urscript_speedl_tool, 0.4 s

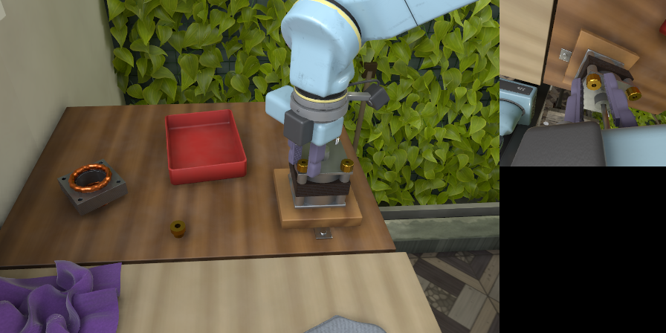R 86 356 439, 0 100 0, -63 0 78, 26. Camera 463, 0 63 77, 100 -1 0

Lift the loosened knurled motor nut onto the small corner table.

speedl(in_tool([0.021, 0.009, -0.001, 0.00, 0.02, 2.03]), a=5)
rq_move(164)
